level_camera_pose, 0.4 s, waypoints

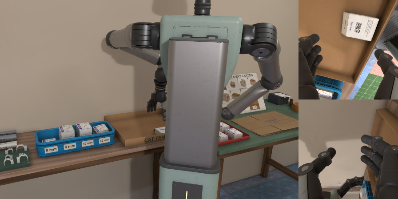R 223 510 1628, -68 0 74, 0 100 0, 49, tips 0 -34 145, 23 33 146, 0 33 147, -23 33 147. L 60 551 1487, -5 99 11, 56 12 -82, 107, tips 0 63 145, 23 -62 147, 0 -62 147, -23 -62 147. Base. Camera 1488, 1 30 95, 100 -2 0
R556628657432500574500600500049t500500500i500500500m500500500r500500500 L515638622495599511556512418107t500500500i500500500m500500500r500500500 B500500500

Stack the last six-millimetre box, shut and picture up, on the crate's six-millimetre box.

R556628657432500574500600500050r500499500 L522649624496599512548512413107
